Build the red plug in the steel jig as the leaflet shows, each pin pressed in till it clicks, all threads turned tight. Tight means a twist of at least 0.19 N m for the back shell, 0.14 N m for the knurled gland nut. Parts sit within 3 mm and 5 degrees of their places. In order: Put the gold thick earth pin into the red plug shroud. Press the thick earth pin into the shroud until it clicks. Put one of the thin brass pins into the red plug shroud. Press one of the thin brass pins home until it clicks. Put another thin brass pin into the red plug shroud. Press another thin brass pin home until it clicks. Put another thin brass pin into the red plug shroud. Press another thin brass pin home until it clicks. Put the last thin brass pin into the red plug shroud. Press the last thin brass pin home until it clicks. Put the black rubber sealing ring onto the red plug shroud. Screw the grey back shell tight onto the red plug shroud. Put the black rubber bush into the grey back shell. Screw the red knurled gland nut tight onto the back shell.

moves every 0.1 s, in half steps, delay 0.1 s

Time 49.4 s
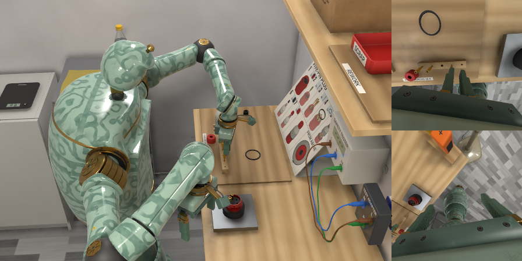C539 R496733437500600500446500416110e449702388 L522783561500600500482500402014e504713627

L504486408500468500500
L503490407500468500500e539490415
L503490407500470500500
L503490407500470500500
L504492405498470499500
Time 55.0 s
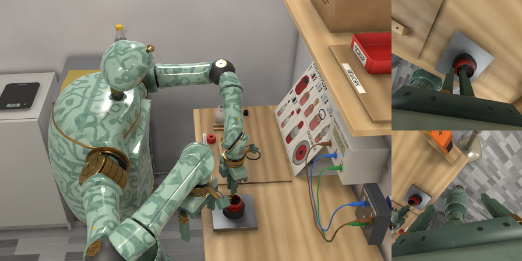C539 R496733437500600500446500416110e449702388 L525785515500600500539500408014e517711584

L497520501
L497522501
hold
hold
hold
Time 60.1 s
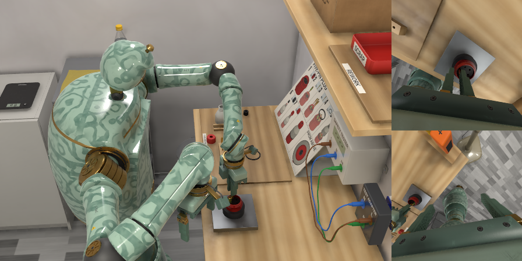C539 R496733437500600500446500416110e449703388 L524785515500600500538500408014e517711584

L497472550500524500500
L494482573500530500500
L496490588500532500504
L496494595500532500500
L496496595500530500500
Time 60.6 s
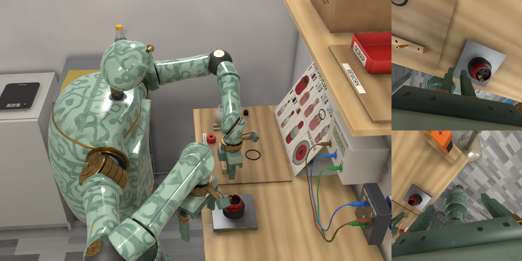C539 R496733437500600501446500416110e449702388 L524781534500600499513499401018e514709605

L495498594502530501500
L494500596502532501500
L494502596502532501500
L495506594502530501500
L495512580500530500500
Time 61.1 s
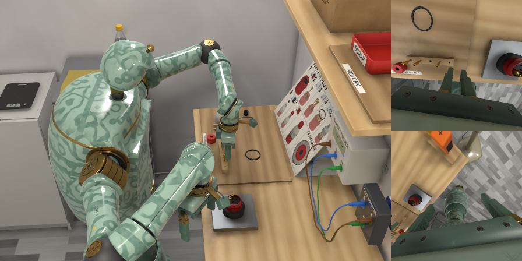C539 R496733437500600501446500416110e449702388 L522781560500600500484500401018e503712628

L496518561500530500500
L498520535503518499500
L499518511
L500512500
L500506500500500500500
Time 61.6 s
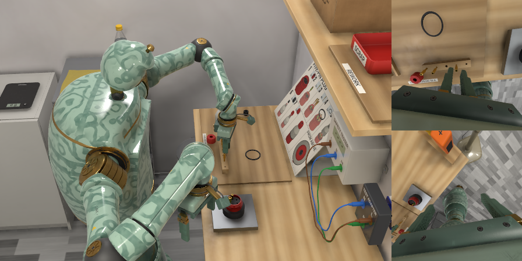C539 R496733437500600500446500416110e449702388 L522785568500600500471500404018e498716635

hold
hold
hold
L501488476500488500496
L501478449500474500500e531488462
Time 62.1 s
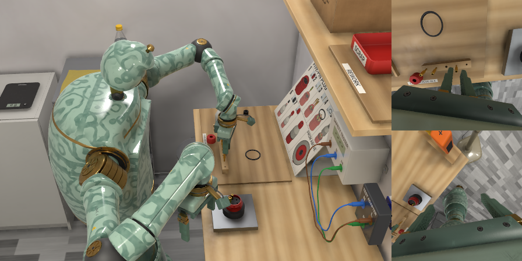C539 R496733437500600500446500416110e449702388 L522785566500600500474500404015e500715633

L502476427500468500500
L503482414500470500500
L504486408500470500500
L503488407500468500500
L504490408500470500500
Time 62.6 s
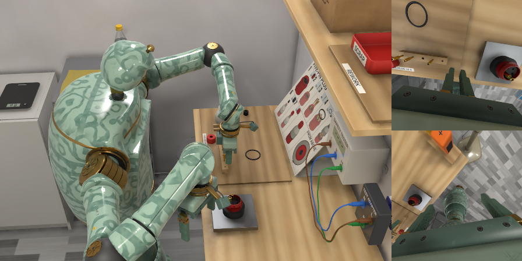C539 R496733437500600500446500416110e449702388 L523780544500600501503501400014e511710613

L503492407500470500500
L504492405498470499500
L504496408498470499500
L504504421498470499500
L501512440498470499500
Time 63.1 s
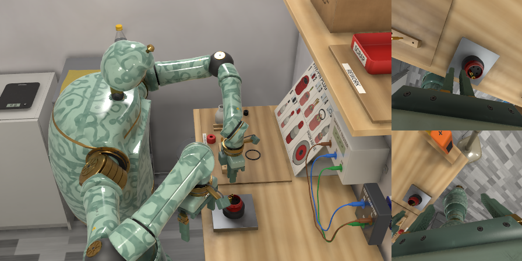C539 R496733437500600500446500416110e449702388 L524779519500600501531501405014e516707588

L501520467498482499500
L501526489
L500526500
L499524502
L499522502
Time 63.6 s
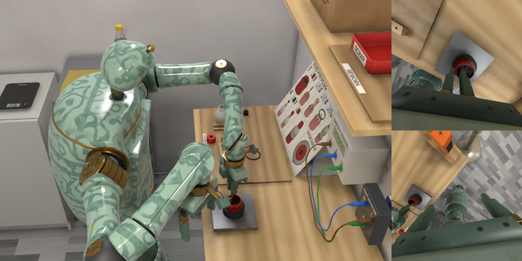C539 R496733437500600500446500416110e449702388 L525786515500600500539500408014e517710584

L499520502
L499522502
hold
hold
hold
L499504502e501508498
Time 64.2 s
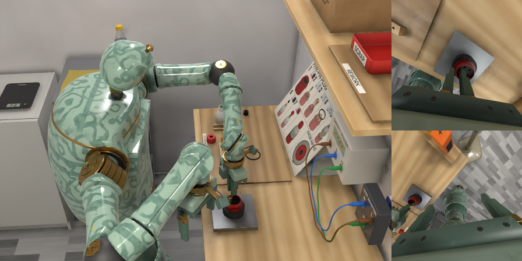C539 R495733437500600500446500416110e449702388 L525786515501600499539499408013e517711584

L497486505
L498474526502512501500
L497472550500526500500
L494482573500530500500
L496490588500530500504
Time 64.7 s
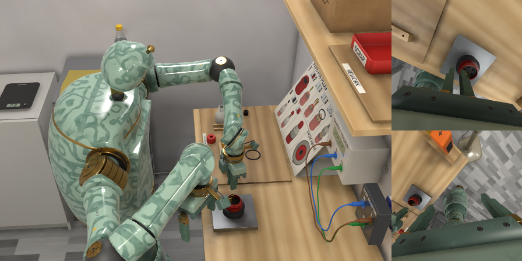C539 R495733437500600501446500416110e449703388 L524781522500600499527499404014e516709594

L496494592502532501500
L495496594502532501500
L496498597500530500500
L496500597500530500500
L494502596502532501500
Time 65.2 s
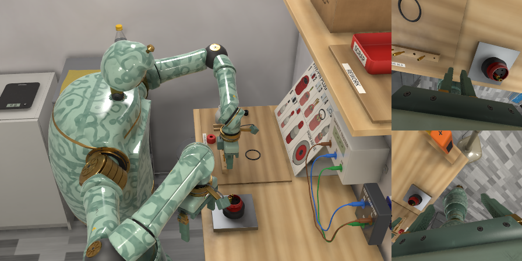C539 R496733437500600501446500416110e449703388 L523780547500600499499499400018e508711619

L496506592502532501500
L495512580502530501500
L495518563502528501500
L498520535500518500500
L501518512
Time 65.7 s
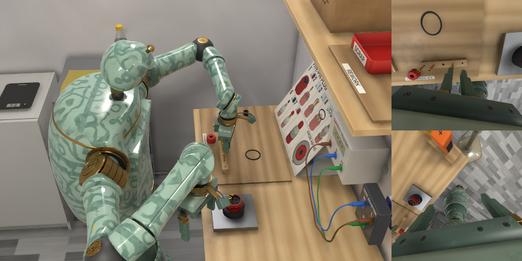C539 R495733437500600501446500416110e449703388 L522783568500600500472500404018e498715635

L500512500
hold
hold
L500500500
hold
hold
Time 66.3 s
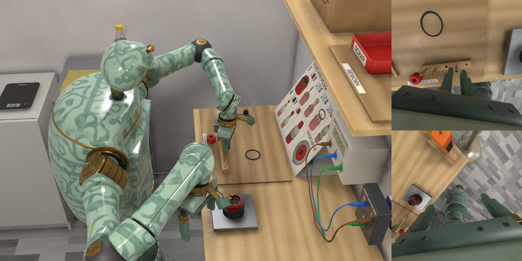C539 R496733437500600500446500416110e449703388 L522786568500600500471500404018e498716635

L498488477500488500496
L500478451500476500500
L503478428502470501500
L503482414502468501500
L504486408500468500500e545486417
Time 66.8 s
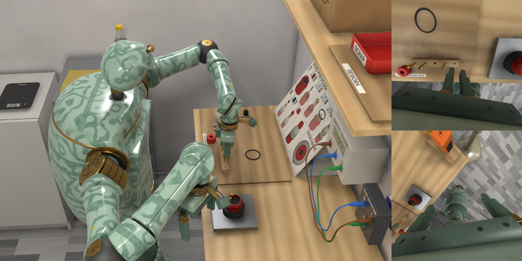C539 R496733437500600500446500416110e449702388 L523782554499600501491500400014e507712622

L503488407498470499500e538490416
L503490407498470499500e533486414
L504490405500470500500e529486409
L504492405500470500500
L503496407498468499500
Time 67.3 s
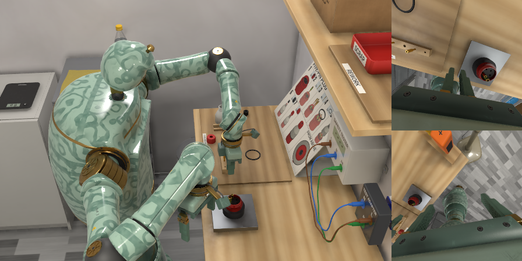C539 R496733437500600500446500416110e449703388 L524779528499600501520501402014e515708598

L503504420498468499500
L502512438500472500500
L502520465498482499500
L501526489
L501526503
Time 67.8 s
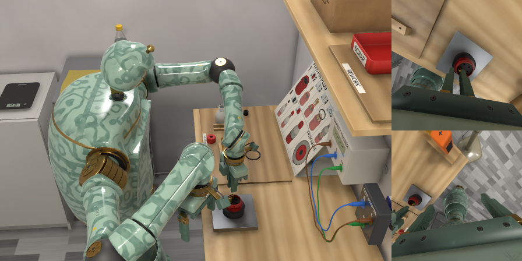C539 R496733437500600500446500416110e449703388 L524783515500600500539500408014e517709584

L501524503
L499522502
L497520501
L497522501
hold
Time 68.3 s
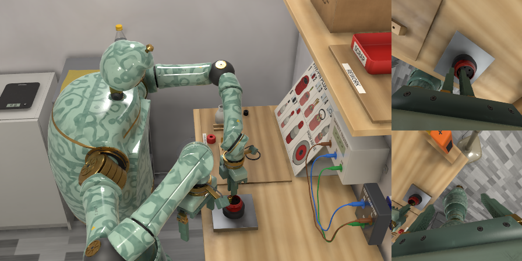C539 R495733437500600500446500416110e449702388 L525786515501600499539499408014e517711584

hold
hold
L497504501
L497486505504504502500
L497474523502514501500
L497472550500524500500
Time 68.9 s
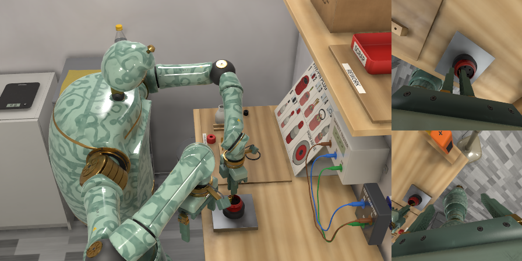C539 R496733437500600501446500416110e449703388 L525783517500600500535500406014e517709586

L496482574500530500500
L496490588500532500504
L496494592502532501500e481510589
L495496594502530501500
L494498596500530500500
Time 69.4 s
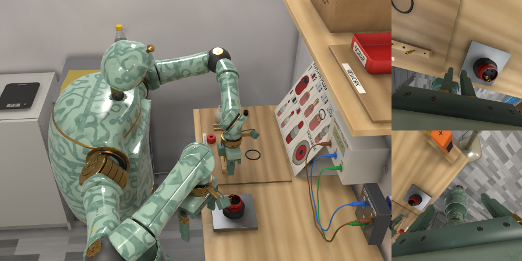C539 R496733437500600501446500416110e449702388 L523780539500600500507500400018e513710609

L494500596500532500500
L496502595502532501500
L496506590502530501500
L496512579500530500500
L497516563501528498500
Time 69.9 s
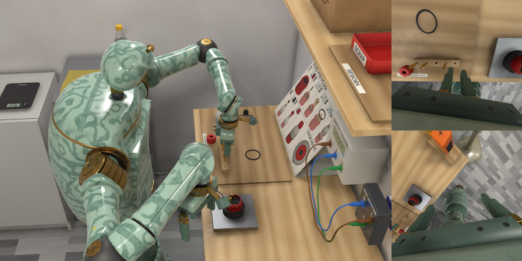C539 R496733437500600501446500416110e449702388 L522782563500600499478499402018e501714632

L498520535503518499500
L499518511
L500512500
L500506500
hold
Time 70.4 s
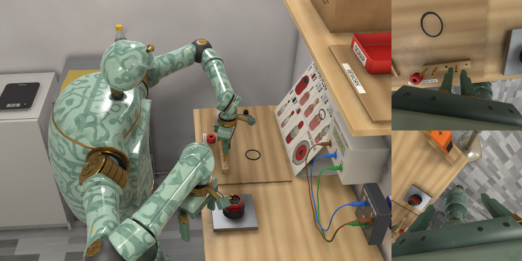C539 R496733437500600500446500416110e449702388 L522786568500600500471500404018e498716635

L498500499
hold
hold
L500488478500488500496
L502478452500474500500
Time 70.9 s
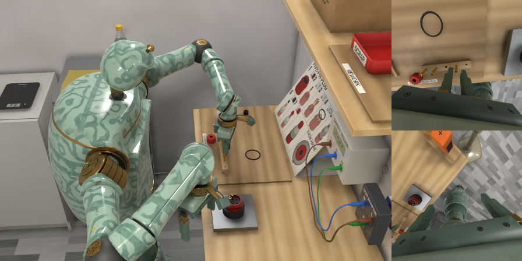C539 R495733437500600500446500416110e449702388 L522785566500600500474500403014e500716633

L503478428500470500500
L503482414500470500500
L503486407500468500500
L503488407500468500500
L503490407498470499500
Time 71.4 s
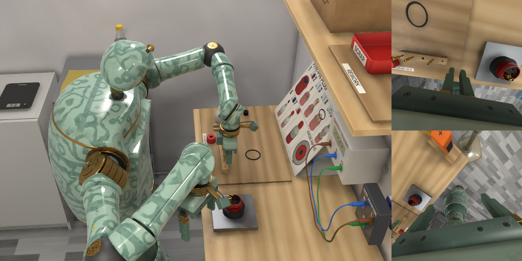C539 R496733437500600500446500416110e449702388 L523780543500600501503501400014e511710612

L503490407498470499500
L504492405498470499500
L504496410500470500500
L503504420500470500500e510504424
L502512438498472499500
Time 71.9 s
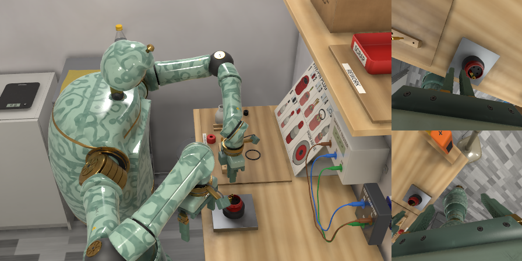C539 R496733437500600500446500416110e449702388 L524779519500600501531501405014e516707588

L502522465498482499500
L501526489
L500526500
L499524502
L499522502
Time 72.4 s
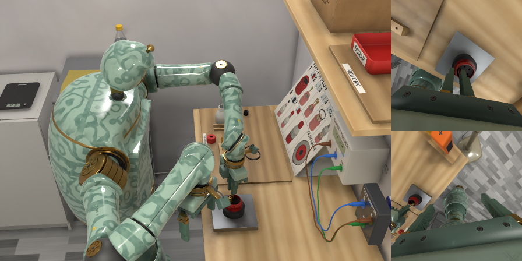C539 R496733437500600500446500416110e449702388 L525786515500600501539500408014e517711583

L499522502
hold
hold
hold
hold
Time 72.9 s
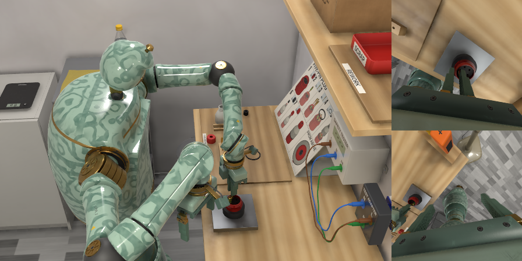C539 R495733437500600500446500416110e449702388 L525786515501600499539499408013e517711584

L499504502
L499486506502502501500
L498474526502512501500
L497472550500524500500
L494482573500530500500
L496490588500532500504
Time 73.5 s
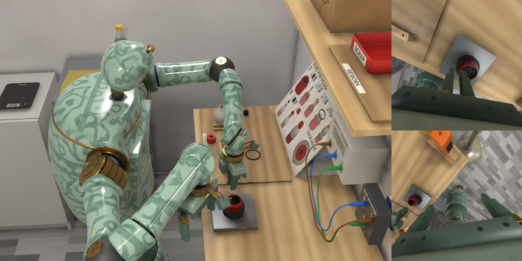C539 R495733437500600501446500416110e449702388 L524781522500600500527500404014e516709594

L496494592500532500500
L495496594502532501500
L494498596502530501500
L494500596502530501500
L495502594500532500500
